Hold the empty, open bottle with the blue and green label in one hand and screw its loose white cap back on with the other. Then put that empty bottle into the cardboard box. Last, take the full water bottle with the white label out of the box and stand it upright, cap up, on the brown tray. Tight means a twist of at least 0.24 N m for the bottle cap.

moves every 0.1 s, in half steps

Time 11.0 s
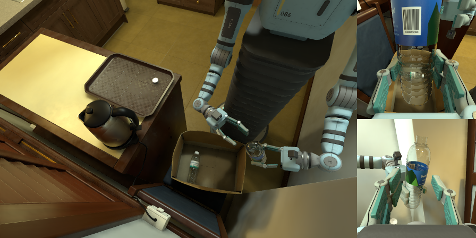C564 R546675314564483425425510434056e537658402 L566690296410538522522495597054e637649336

R418474573478476559500
R412470575480474567500
R411470573483474569500
R411470571487474568500
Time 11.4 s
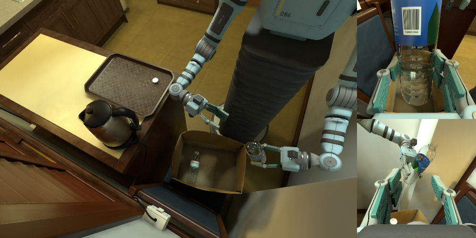C564 R527669329578511439445468423056e520654411 L566690296410538522522495597054e637649336

R408472574491474568500
R408476574495476567500
R406480574497478569500
R406482574503480567500
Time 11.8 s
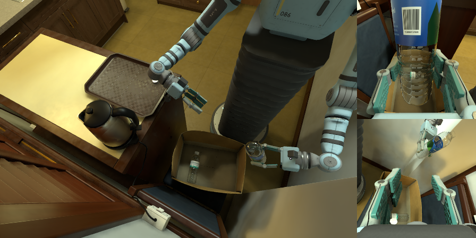C564 R507664345572549451480447418056e504645420 L566690296410538522522495597054e637649336

R404484575508482564500
R404488575512486561500
R404494577516488560500
R405496579519488557500
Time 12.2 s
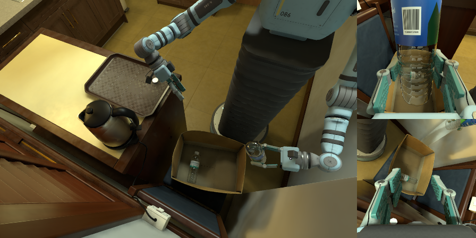C564 R487662361547580463511453412056e494634429 L566690296410538522522495597054e637649336

R405500581522490554500
R404504585526494551500
R407506586529496546500
R415508584531498541500
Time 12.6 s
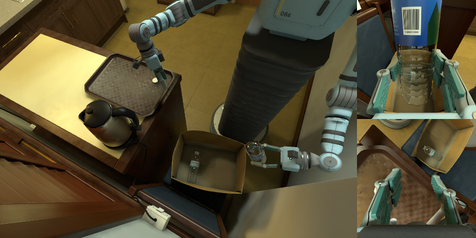C564 R467663379517597481528477407056e489626437 L566690296410538522522495597054e637649336

R426512579530498538500
R444510562524498529500
R462506545517500518500
R483502523511500510500
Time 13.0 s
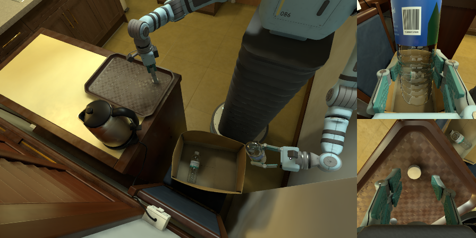C564 R456665391500600496530496405056e488622442 L566690296410538522522495597054e637649336

hold
R500500500
hold
hold
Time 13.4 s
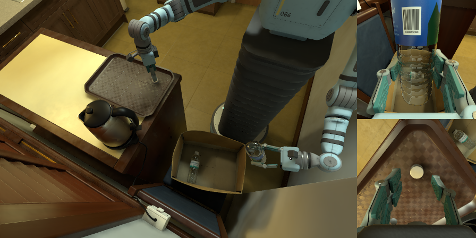C564 R456665391499600498531498405056e488623442 L566690296410538522522495597054e637649336

R500508500
R500516500502500499500
R501528498
R501536496504500499500
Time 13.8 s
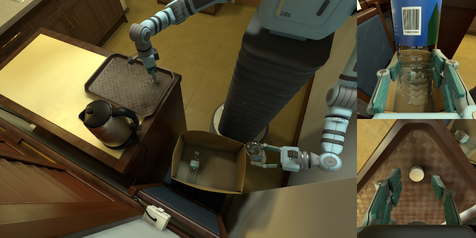C564 R456668391500600498531499405056e489625441 L566690296410538522522495597054e637649336

R501536498
R500530500
R500522500
R500512500500500500463
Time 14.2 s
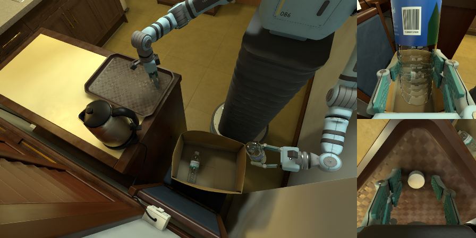C564 R456676391500600500531500405056e491629439 L566690296410538522522495597054e637649336

R500504500
hold
hold
hold
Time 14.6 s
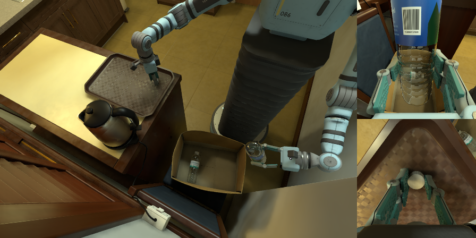C564 R456676391500600500531500405029e491629438 L566690296410538522522495597054e637649336

hold
hold
R501492502
R502480499498500501500
R505464495496500499500
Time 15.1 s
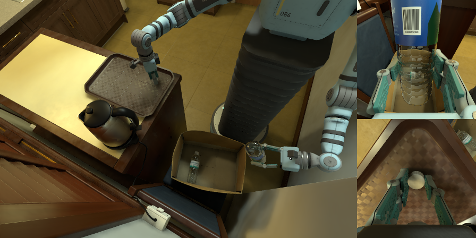C564 R457673391500600499531499405029e491628439 L566690296410538522522495597054e637649336

R511454487493498498500
R526460464485494491500
R542472439479488485500
R553484418475484482500
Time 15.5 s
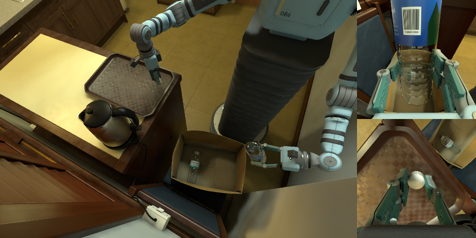C564 R463665381507599488536487408029e489626437 L566690296410538522522495597054e637649336

R560492406474482480500
R564492398472480478500
R566488398472480478500
R567484400472480478500
